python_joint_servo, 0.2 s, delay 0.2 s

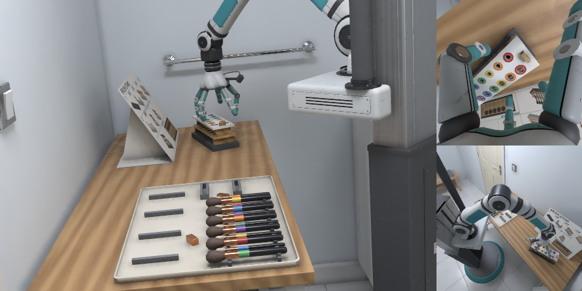R joints -3 41 93 -1 46 -54, 640 27 123, 0 -1 -100, 53 85 -1, 123, tips 0 -62 147, 113 -36 129, 43 59 147, -43 59 147, -113 -37 129. Torso joints 722. Base. Camera -885 1477 571, 70 -66 -26, -70 -71 -10
arm.servo_j([-0.050, 0.716, 1.624, -0.015, 0.798, -0.950])
arm.gripper.move(0.123)
arm.move_thumb(0.000, -0.062, 0.147)
arm.move_index(0.113, -0.036, 0.129)
arm.move_middle(0.043, 0.059, 0.147)
arm.move_ring(-0.043, 0.059, 0.147)
arm.move_little(-0.113, -0.037, 0.129)
torso.move(0.722)
base.move(0.000, 0.000, 0.000)

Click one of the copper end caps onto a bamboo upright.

arm.servo_j([-0.195, 0.587, 1.864, -0.002, 0.698, -0.326])
arm.gripper.move(0.108)
arm.move_thumb(0.000, -0.074, 0.146)
arm.move_middle(0.032, 0.045, 0.147)
arm.move_ring(-0.032, 0.044, 0.147)
